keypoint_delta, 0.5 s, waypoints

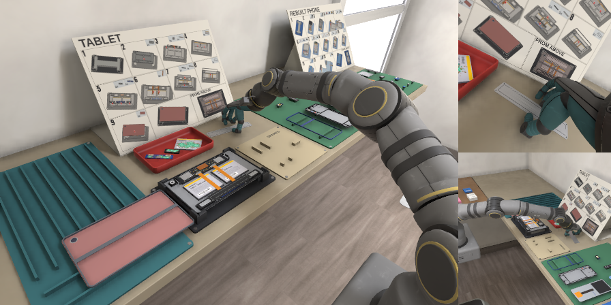R 18 452 780, -27 95 -16, -53 -1 85, 21, tips 13 16 91, 14 62 91, 5 36 62. Base. Camera 1303, 2 57 82, 100 -4 0

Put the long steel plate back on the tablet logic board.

R500505500496500508505500493t501505500i501490500m500500500 B500500500
